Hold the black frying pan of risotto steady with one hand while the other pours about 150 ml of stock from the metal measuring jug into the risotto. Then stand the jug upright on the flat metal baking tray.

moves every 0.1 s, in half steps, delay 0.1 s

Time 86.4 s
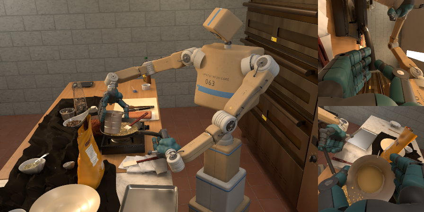C523 R427670630513556418407479470113t500427680i543565683m514565683r486565683l457565683e482628739 L497699609475500597500400500008t500523680i543489683m514489683r486489683l457489683e580661579

hold
hold
hold
hold
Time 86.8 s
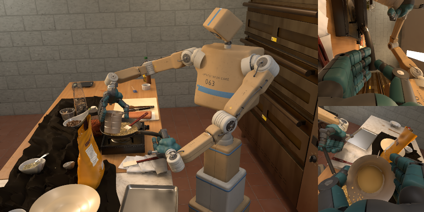C523 R427670630513556418407479470113t500427680i543565683m514565683r486565683l457565683e482628739 L497699609475500597500400500008t500523680i543489683m514489683r486489683l457489683e580661579

hold
hold
hold
hold
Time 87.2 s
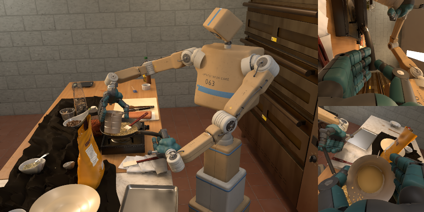C523 R427670630513556418407479470113t500427680i543565683m514565683r486565683l457565683e482628739 L497699609475500597500400500008t500523680i543489683m514489683r486489683l457489683e580661579

hold
hold
hold
hold
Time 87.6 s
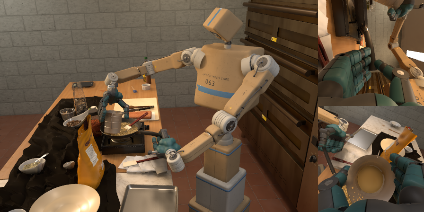C523 R427670630513556418407479470113t500427680i543565683m514565683r486565683l457565683e482628739 L497699609475500597500400500008t500523680i543489683m514489683r486489683l457489683e580661579

hold
hold
hold
hold
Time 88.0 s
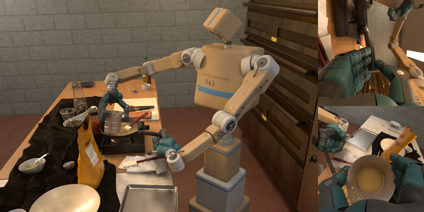C523 R427670630513556418407479470113t500427680i543565683m514565683r486565683l457565683e482628739 L497699609475500597500400500008t500523680i543489683m514489683r486489683l457489683e580661579

hold
hold
hold
hold
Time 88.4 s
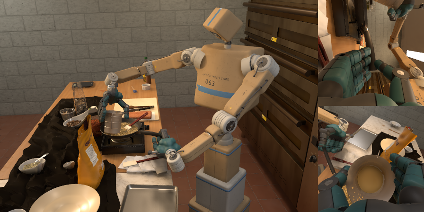C523 R427670630513556418407479470113t500427680i543565683m514565683r486565683l457565683e482628739 L497699609475500597500400500008t500523680i543489683m514489683r486489683l457489683e580661579

hold
hold
hold
hold
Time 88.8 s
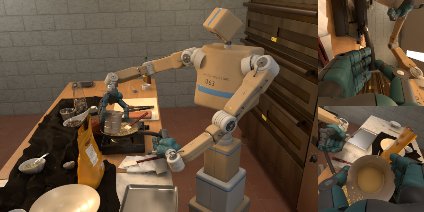C523 R427670630513556418407479470113t500427680i543565683m514565683r486565683l457565683e482628739 L497699609475500597500400500008t500523680i543489683m514489683r486489683l457489683e580661579

hold
hold
hold
hold
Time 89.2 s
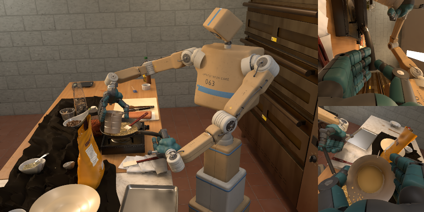C523 R427670630513556418407479470113t500427680i543565683m514565683r486565683l457565683e482628739 L497699609475500597500400500008t500523680i543489683m514489683r486489683l457489683e580661579

hold
hold
hold
hold
